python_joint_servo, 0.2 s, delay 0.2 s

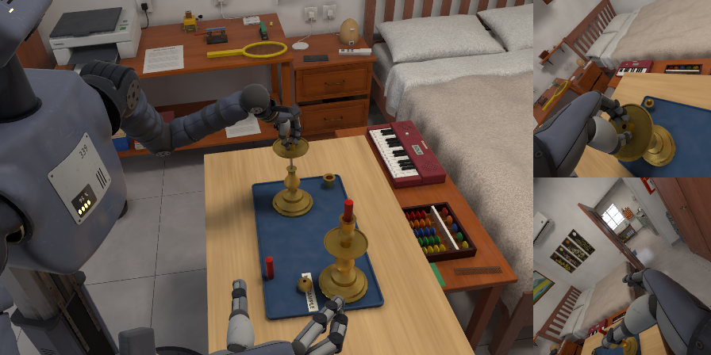R joints 28 36 11 115 -94 71 -118, 521 -209 556, 6 98 -19, 100 -6 -2, 96, tips 15 -12 123, 21 106 124, 4 106 125, -13 107 122, -28 104 102. L joints -10 35 24 122 8 -99 60, 389 519 244, 8 -2 -100, -36 -93 -1, 14, tips 15 -31 124, 24 -60 125, 6 -60 125, -10 -43 56, -22 -42 51. Torso joints 862. Camera 592 -514 1005, -20 74 -64, 98 21 -6
right.servo_j([0.490, 0.622, 0.185, 2.014, -1.649, 1.236, -2.061])
right.gripper.move(0.096)
right.move_thumb(0.015, -0.012, 0.123)
right.move_index(0.021, 0.106, 0.124)
right.move_middle(0.004, 0.106, 0.125)
right.move_ring(-0.013, 0.107, 0.122)
right.move_little(-0.028, 0.104, 0.102)
left.servo_j([-0.169, 0.608, 0.426, 2.123, 0.143, -1.719, 1.048])
left.gripper.move(0.014)
left.move_thumb(0.015, -0.031, 0.124)
left.move_index(0.024, -0.060, 0.125)
left.move_middle(0.006, -0.060, 0.125)
left.move_ring(-0.010, -0.043, 0.056)
left.move_little(-0.022, -0.042, 0.051)
torso.move(0.862)

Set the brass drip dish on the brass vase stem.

right.servo_j([0.487, 0.622, 0.187, 2.015, -1.648, 1.235, -2.063])
left.servo_j([-0.215, 0.568, 0.393, 2.069, 0.097, -1.610, 1.075])
left.gripper.move(0.000)
left.move_thumb(0.017, -0.051, 0.117)
left.move_index(0.022, -0.049, 0.121)
left.move_middle(0.006, -0.051, 0.120)
left.move_ring(-0.011, -0.043, 0.055)
torso.move(0.863)
